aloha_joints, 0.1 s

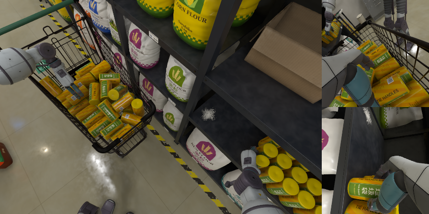R joints 58 70 -77 90 -3 -36 41, 692 -621 783, 29 -66 -69, 92 39 0, 51, tips 21 22 153, 30 94 155, 5 94 154. L joints 60 58 -57 69 102 -82 -110, 630 507 798, 7 9 -99, 33 94 11, 119, tips 21 23 147, 29 -132 153, 6 -131 154. Torso joints 527. Base. Camera 349 -226 1675, 42 19 -89, 44 -90 2
[1.055, 1.012, -0.996, 1.197, 1.787, -1.438, -1.922, 1.00, 0.021, 0.023, 0.147, 0.029, -0.132, 0.153, 0.006, -0.131, 0.154, 1.011, 1.216, -1.349, 1.566, -0.058, -0.635, 0.708, 0.43, 0.021, 0.022, 0.153, 0.030, 0.094, 0.155, 0.005, 0.094, 0.154, 0.527, 0.000, 0.000, 0.000]

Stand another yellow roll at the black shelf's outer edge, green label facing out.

[1.041, 1.008, -0.998, 1.189, 1.777, -1.423, -1.932, 0.99, 0.021, 0.015, 0.151, 0.029, -0.121, 0.154, 0.006, -0.120, 0.154, 1.008, 1.215, -1.349, 1.563, -0.061, -0.632, 0.711, 0.31, 0.023, 0.043, 0.149, 0.029, 0.081, 0.152, 0.005, 0.087, 0.152, 0.527, 0.000, 0.000, 0.000]
